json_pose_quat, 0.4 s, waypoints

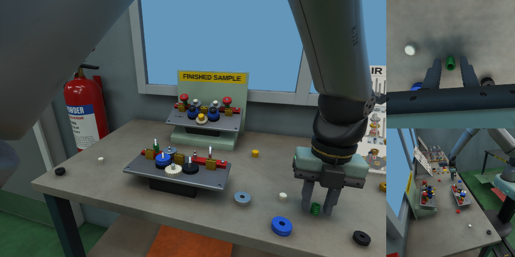R 497 -271 21, 0 0 -100, 0 -100 0, 30. Base. Camera 92 -137 345, 87 29 -39, 31 -95 -1
{"arm": {"position": [0.497, -0.271, 0.021], "rotation": [0.000, 1.000, -0.001, 0.000], "gripper": 0.030}, "base": [0.000, 0.000, 0.000]}

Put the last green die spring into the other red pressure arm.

{"arm": {"position": [0.497, -0.269, 0.025], "rotation": [0.003, 1.000, -0.003, -0.001], "gripper": 0.011}}
